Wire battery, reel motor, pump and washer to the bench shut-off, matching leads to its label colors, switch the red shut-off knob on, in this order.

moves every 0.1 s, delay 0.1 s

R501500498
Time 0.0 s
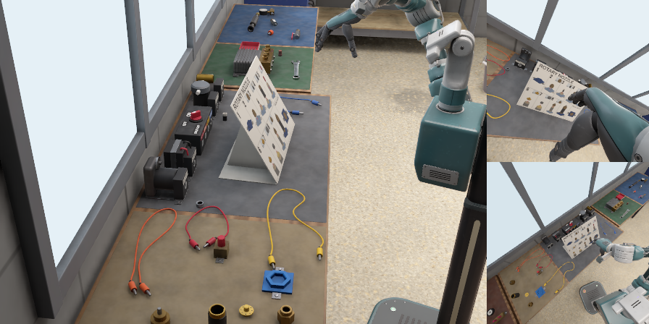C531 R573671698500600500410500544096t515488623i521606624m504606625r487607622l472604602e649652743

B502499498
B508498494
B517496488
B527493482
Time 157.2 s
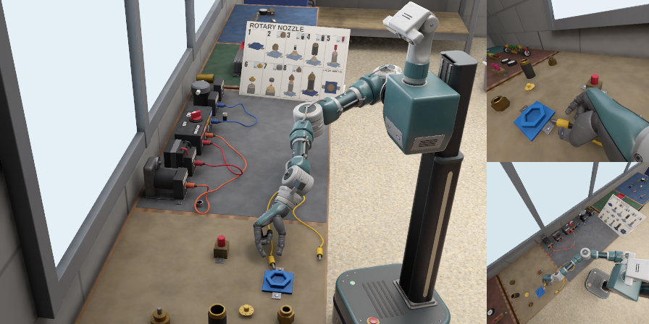C531 R520775580511573433401500485016t515525625i515569626m506543574r490540566l479539559e556732699

R501509500
R501506501
hold
hold
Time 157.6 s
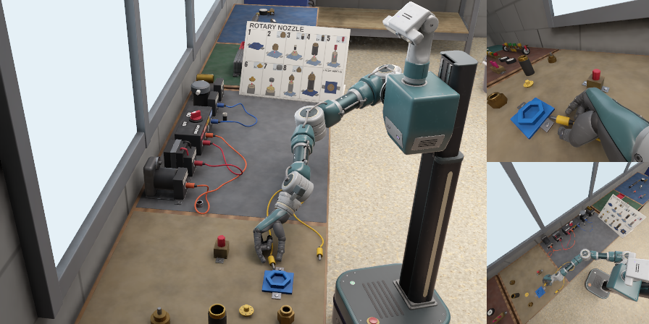C531 R519779580510573433401500485016t515525625i515569626m506543574r490540566l479539559e557735697

Ri500499500
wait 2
R502500500500501500500t500505500i500493500
hold
Rt500506500
R502500500t500505500i501492499
Rt500505500i501492499
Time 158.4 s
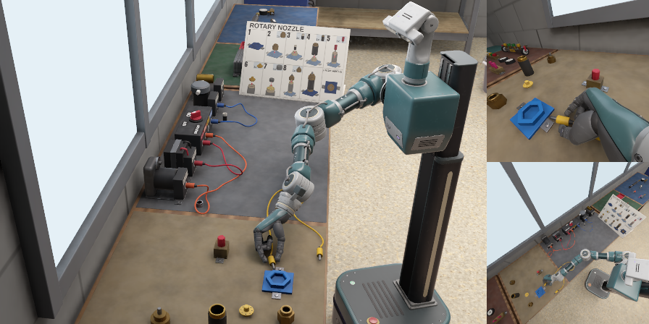C531 R519779580510573432401500486009t515530625i515565626m506543574r490540566l479539559e557735697

Rt500505500i501493500
R501499500t500505498i501494498
Rt501516494i503484493m500500497r500501498l500500498
Rt502524490i504476489r500500497
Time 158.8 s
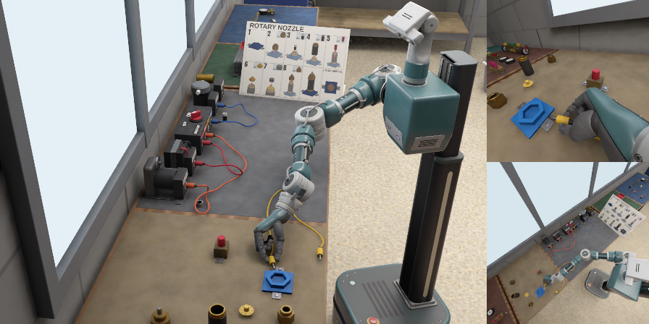C531 R520779580510573432401500486005t516533625i516560627m506544574r490540566l479539559e557735697

Rt501517494i502484494m500500497l501500497
Rt501512496i501488496m500500497r500500497
Rm500500497r500500497l501501498
Rm500500497l500500498
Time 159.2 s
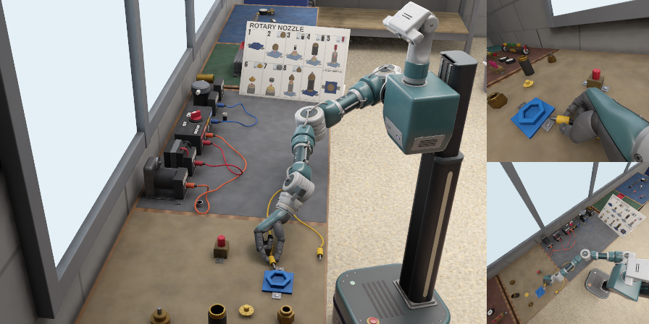C531 R520779580510573433401500486003t515534624i516560625m506544571r490540563l479539556e557735697

Rt502512496m500500497r500500497l500500498
hold
Rm500500497r500500497l500500498
hold
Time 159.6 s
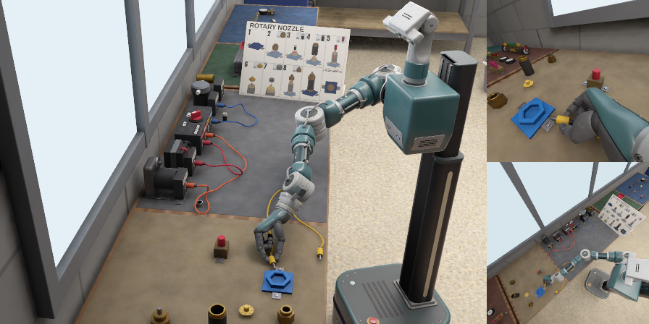C531 R520779580510573433401500486004t515533624i516560625m506544567r491540560l479540554e557735697

R501499501m500500497r499501498l500501498
hold
R501492502
R501481505t502513496m500501499r500501499l500501499
R500469516
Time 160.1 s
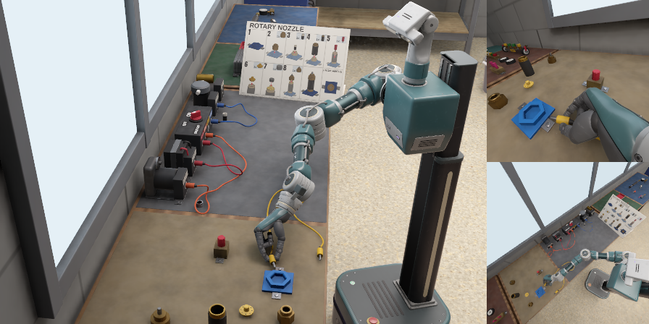C531 R520777580510573432401500486004t515533624i516560625m507544564r490541557l479541552e557734697

R500462532500501500500e478479534
R499461549500503500500t502514496i502486495r500502499e474477549
R500466560500505499500t502517494i502483493
R500474566500507498500t502520493i503480492
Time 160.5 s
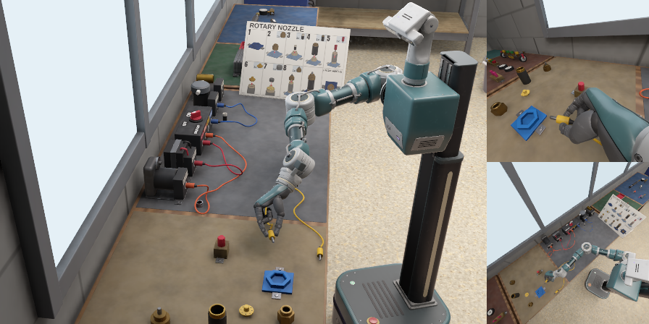C531 R519763594508573432401500489004t516533624i516560625m507545563r490542556l478541551e550727710

R500482568500510498500t502523491i504478490e487493560
R500486569500513498500t503526490i505475489e492493556
R501490570501515497500t503528488i505473487e496494554
R501493570501516497500e499495555
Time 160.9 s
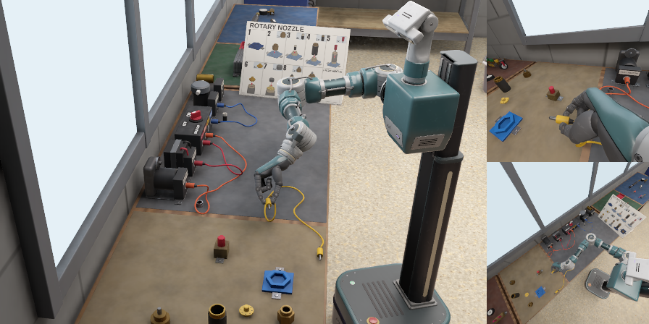C531 R518755621499573431400502504003t516534624i517559625m507545563r490543556l478541551e543723733

R501495570500516497500e503499552
R501495569500516497500e506498552
R501496569500516496500e510499552
R501499569500516497500e513499552
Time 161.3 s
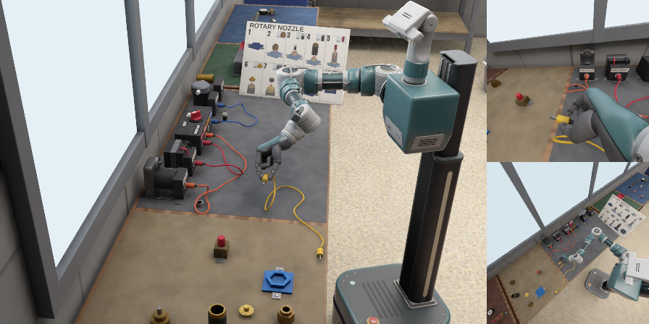C531 R518753645488573432403506523003t516534624i516559625m507545563r490543556l478541551e544722755

R500499569499517497500e516499551
R500500570499517497500e520498551
R500499569499517497500e524498552
R501499569499517497500e528498550
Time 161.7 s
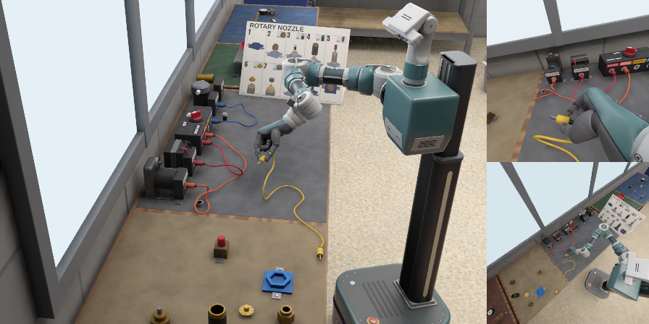C531 R516752677475572436412511546003t516534624i516559625m507545563r490543556l478541551e550722775

R501501569499516497500e533499550
R500501569499516497500e537498549
R500500569499516498500t503524490i505476489e540496545
R501500568499517498500t502516494i503484494m500500499e542497541
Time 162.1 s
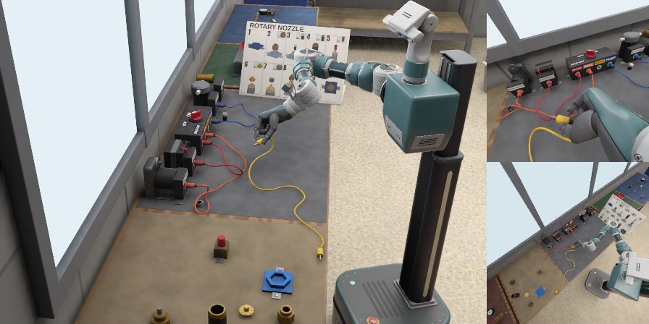C531 R516752705464572441425515564003t516534624i516559625m507545563r490543556l478541551e562721795

R501500567499517498500t501512496i502488496e545497540
R500500567498517498500e547494535
R500501568498516498500
R500500568498516499500
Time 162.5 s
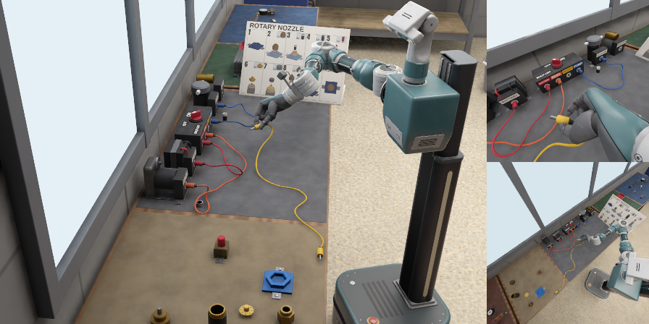C531 R515752733453572449442519579004t516533624i516559625m507545562r490543556l478541551e579719811

R500500568498516499500
R500502567498516499500
R499502567498517498500
R499502567498517499500
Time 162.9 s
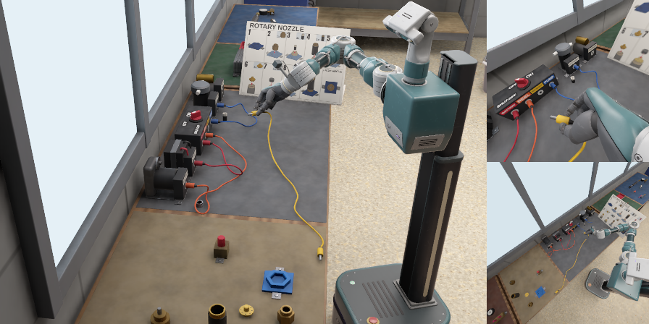C531 R514753761444571458461522589004t516533624i516559625m507545562r490543556l478541551e599717822

R498503567498517499500
R498505568498516500500
R498506567498516500500
R497508567498516500500
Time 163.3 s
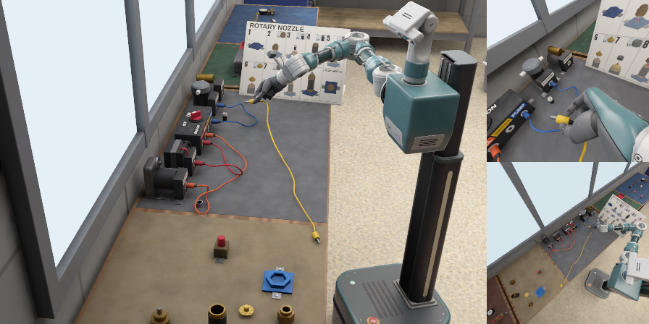C531 R512755788436570469482526595004t516533624i516559625m507545562r490543556l478541551e613715825

R496510566498516500500
R494514566498515500500e508501501
R493517565498514500500e503502501
R489519563498511500500e496503500
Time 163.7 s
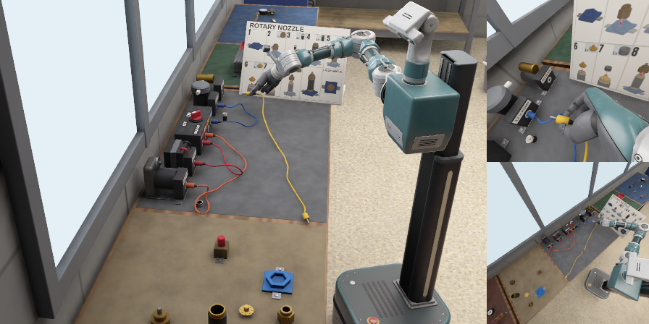C531 R509760816431570480503529596004t516533624i516559625m507545562r490543556l478541551e620713826

R485521561499508500500t502516495i503485494
R479521553500505500500t502519494i503482493m500500501
R473518541t502522492i504479491
R473512526t502524490i504477490
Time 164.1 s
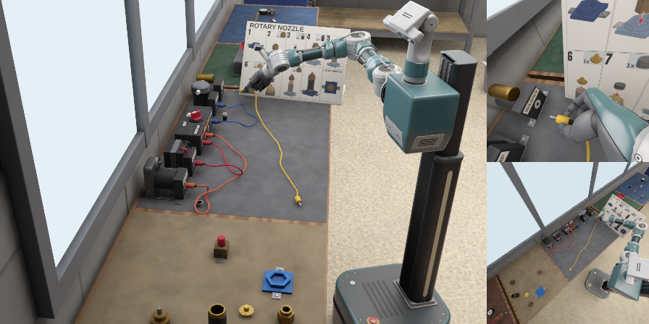C531 R503767837430570486512531594004t516533624i516559625m507545562r490543556l478541551e616714826

R477506513t502527489i504474488
R486501505t503528488i502472487
R494499500t503520492i503479491m500500499
R500499499500501501500t503512496i501487495l500501499
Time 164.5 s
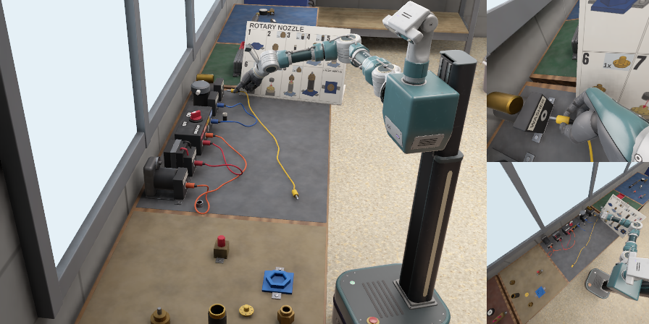C531 R494771845430570486512531594003t515534624i517559625m507545563r490543556l478541551e607717824

hold
hold
Rt501513496i501488496
hold
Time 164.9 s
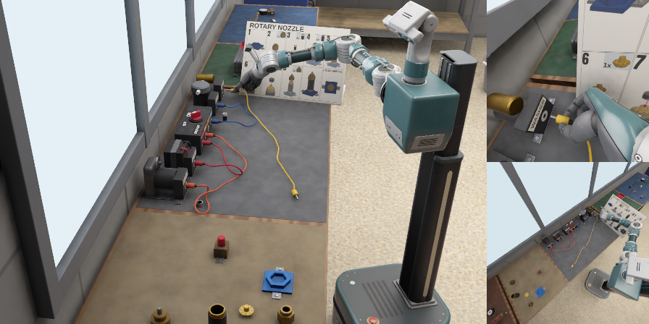C531 R493771845429569487513531594004t517533624i516559625m507545562r490543556l478542550e607717824

R501499498
R502499497
hold
hold
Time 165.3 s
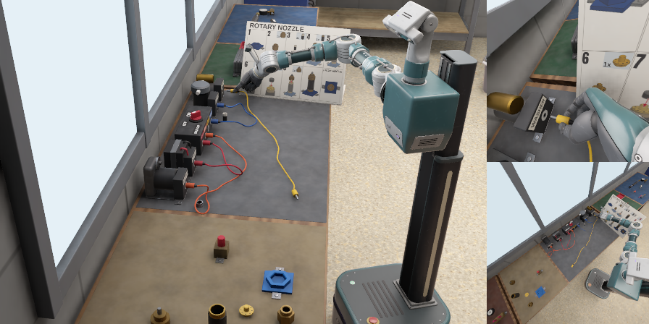C531 R494771845429569487513531594004t517533624i516560625m507545562r490543556l478542550e607717824

hold
R497500499500499500500
R493501500
R492501500500499500500
R493500500
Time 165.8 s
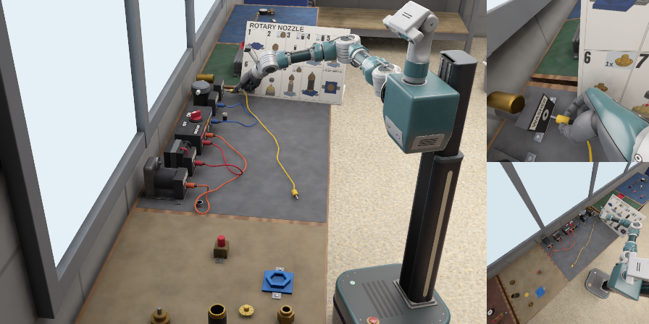C531 R492771845429569486512531594004t516533624i516560625m507545562r490543556l478542550e605717823

R494498500
R494497500
R494497499
R495497499500501500500
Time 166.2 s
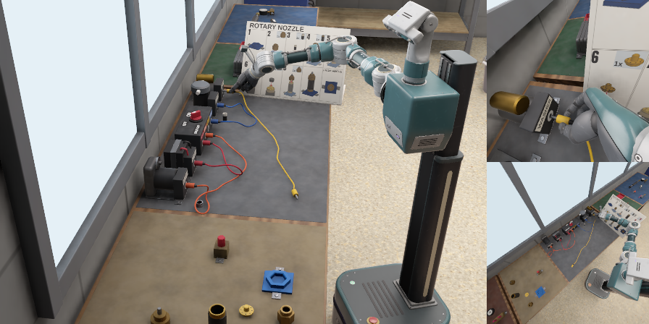C531 R489771845429569486512531594004t516533624i516560625m507545562r490543556l478542550e603718823

R497497499
Rt500514496i503485495m500500501l500499501
Rt500517494i503482493
R499499498t501520493i504480492
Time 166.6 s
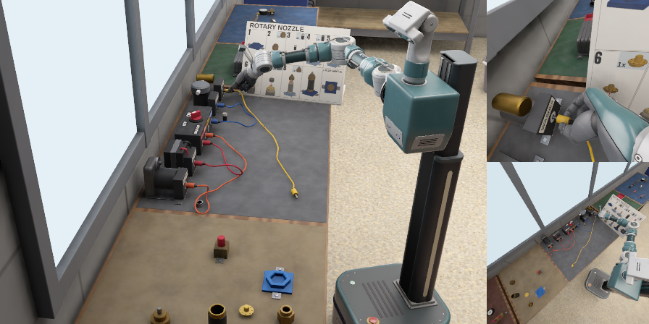C531 R488771845430570487513531594004t516533624i516560625m507545562r490543556l478542550e601718822

Rt501522491i504477490
R499498498t503533485i506467483l501500500
R496497498t504536482i506463479
R494497498500500500500t504536481i505462478
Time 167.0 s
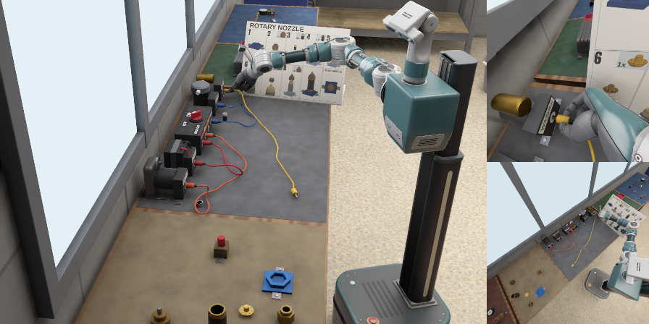C531 R488771846430570487513531594003t516535624i518560626m507545563r490543556l478542551e601718822

R494498498
R493499498t506536481i508462478
R492499498500500501500
R491498497
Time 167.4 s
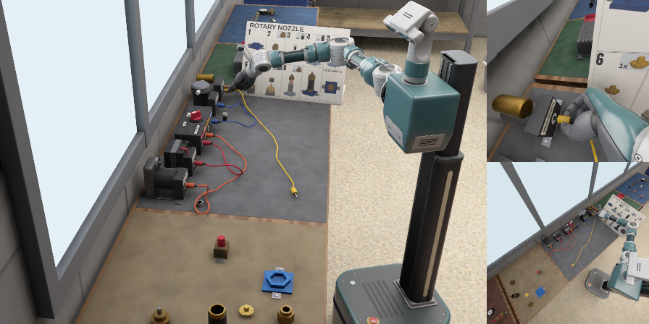C531 R487771846430570488514531594002t513536623i516560625m507545563r490543556l478542551e599718821

R491498497
R492497497500501500500
R490497497t509535482
R490498497
